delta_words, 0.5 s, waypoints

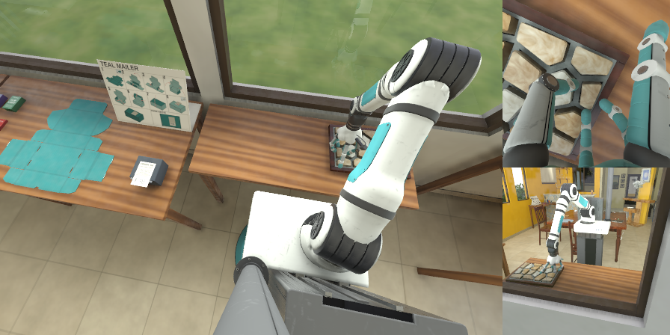R 443 842 451, 6 97 -23, -78 19 59, 48, tips 0 -32 147, 110 -35 132, 18 26 147, -19 26 146, -110 -35 132. Base. Camera 894, 0 92 39, 100 0 0

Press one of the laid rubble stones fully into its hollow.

R up 19 near 2 cw 1 open 15t500493500i504499496m505506500r492510501l496499496 B500500500
